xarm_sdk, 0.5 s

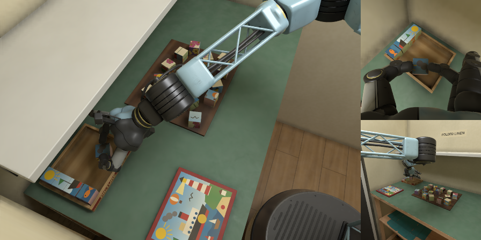R 829 323 101, 51 49 -71, 70 -71 2, 32, tips 0 -29 158, 30 113 167, 0 26 160, -30 110 168. Camera 482 459 738, 29 -45 -84, -83 -56 1
arm.set_servo_cartesian([829.2, 323.2, 101.1, 178.4, -44.9, 45.9])
arm.set_gripper_position(179)
arm.move_thumb(0.0, -29.4, 157.6)
arm.move_index(30.3, 112.6, 167.0)
arm.move_middle(0.0, 25.9, 159.7)
arm.move_ring(-30.3, 109.7, 167.5)

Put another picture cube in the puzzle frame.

arm.set_servo_cartesian([912.6, 395.4, 100.6, 178.4, -45.2, 15.4])
arm.set_gripper_position(95)
arm.move_thumb(0.0, -28.4, 157.2)
arm.move_index(30.3, 116.7, 163.7)
arm.move_middle(0.0, 22.9, 158.7)
